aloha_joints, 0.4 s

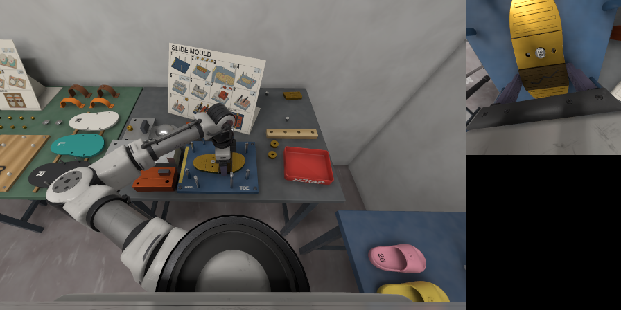R joints -68 80 95 124 -79 -91 30, 634 36 19, 0 0 -100, 100 7 0, 88. Torso joints 646. Base. Head 0 54. Camera 243 0 607, 58 0 -81, 0 -100 0
[-1.188, 1.398, 1.663, 2.166, -1.370, -1.594, 0.522, 0.80, 0.646, 0.000, 0.000, 0.000, 0.001, 0.949]

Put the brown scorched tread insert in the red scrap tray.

[-1.137, 1.467, 1.533, 2.186, -1.504, -1.665, 0.387, 0.71, 0.646, 0.000, 0.000, 0.000, -0.001, 0.948]
